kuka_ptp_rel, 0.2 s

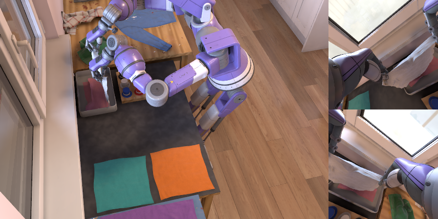R joints 98 43 -63 106 52 -89 56, 566 -147 267, 0 0 -100, 100 -1 0, 0, tips 11 53 121, 20 43 123, 3 65 124, -13 52 122. L joints 101 25 -67 99 47 -94 62, 570 34 265, -1 0 -100, -100 1 1, 0, tips 16 -36 125, 21 -49 125, 4 -45 124, -12 -47 122. Torso joints 454. Base. Camera 519 1186 1392, -14 -61 -78, -97 23 -1

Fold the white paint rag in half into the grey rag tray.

R: PTP_REL {A1 -1.05, A2 3.22, A3 0.68, A4 0.06, A5 0.94, A6 2.12, A7 -2.31}
L: PTP_REL {A1 0.13, A2 -3.69, A3 -0.80, A4 -2.56, A5 -1.28, A6 -0.21, A7 1.06}
